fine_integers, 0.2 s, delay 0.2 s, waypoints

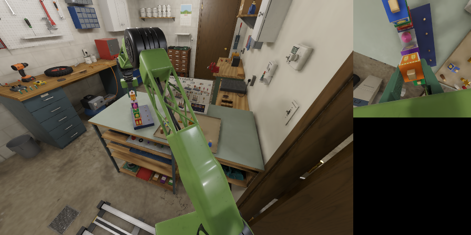R 958 285 217, 0 0 -100, 11 -99 0, 39. Base. Head -14 38. Camera 24 173 691, 77 -20 -61, -25 -97 0
95836,28512,21658,31338,1705,9,3894,0,0,0,-2504,6605

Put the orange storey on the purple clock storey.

95877,28647,20262,31337,1704,8,16,-13,-18,-1,-2519,6601
